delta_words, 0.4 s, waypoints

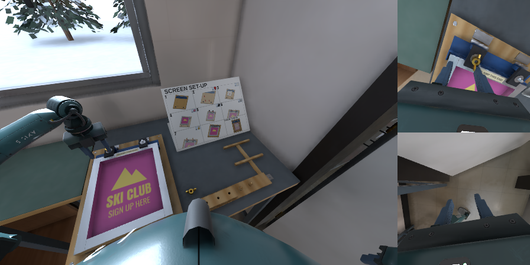R 489 516 8, 19 97 16, 64 1 -77, 50. L -397 425 339, 0 100 0, 84 1 54, 50. Base. Head 0 43. Camera 507, 0 68 73, 100 0 0

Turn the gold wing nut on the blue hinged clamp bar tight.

R right 0 L left 29 ccw 2 close 1 B500500500
